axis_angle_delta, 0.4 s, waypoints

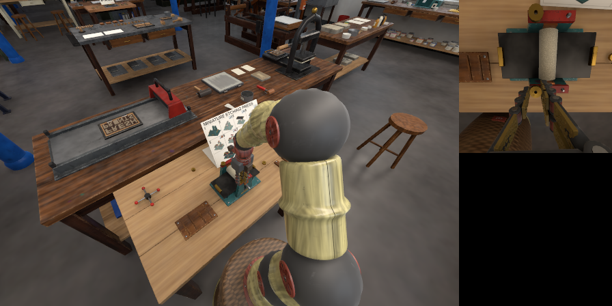R 444 -130 154, 0 0 -100, 22 -98 0, 23. Base. Head -29 48. Camera 46 153 902, 58 -32 -75, -48 -88 0

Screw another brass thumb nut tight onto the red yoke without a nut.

position: 0.0 0.0 0.1; rotation: 0.00 0.00 -1.00 16.0; gripper: 3.3
base: 0.0 0.0 0.0
